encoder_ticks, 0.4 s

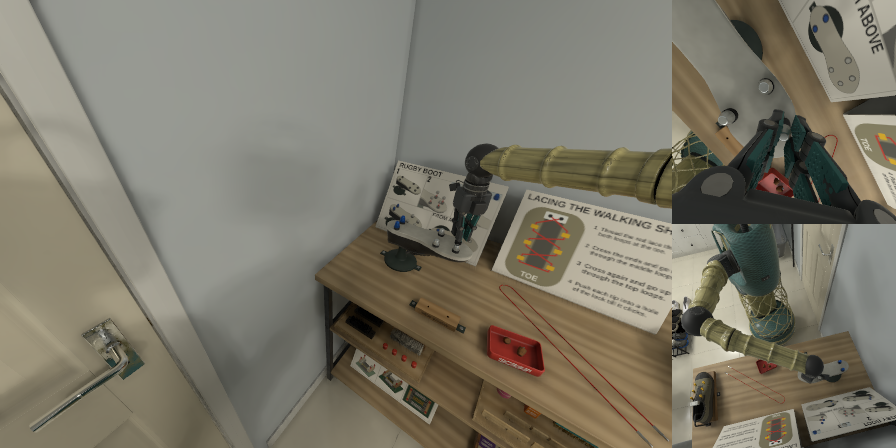R joints 113 25 58 77 -65 -76 -160, 886 -115 191, 0 -2 -100, 40 -92 2, 13. Torso joints 605. Camera 134 29 672, 78 28 -56, 34 -94 0
3339,2328,2713,2930,1313,1183,230,13,605

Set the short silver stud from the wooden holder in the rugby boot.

3337,2328,2712,2930,1312,1186,229,0,605
